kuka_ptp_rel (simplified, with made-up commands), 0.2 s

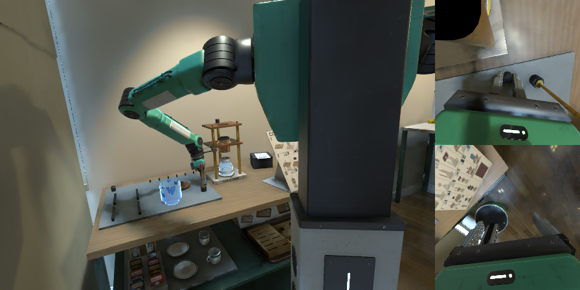R joints 124 69 -107 115 -73 98 -134, 480 -368 472, 0 0 -100, 0 -100 0, 110. L joints 60 66 -98 91 89 -54 -57, 482 432 29, -7 -19 -98, -98 -18 10, 20. Torso joints 740. Base. Camera -578 164 461, 96 17 -22, 16 -98 -7

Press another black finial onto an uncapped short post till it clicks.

L: PTP_REL {A1 0.05, A2 0.02, A3 0.02, A4 0.08, A5 -0.02, A6 -0.06, A7 0.07}
L: GRIP(0.3)
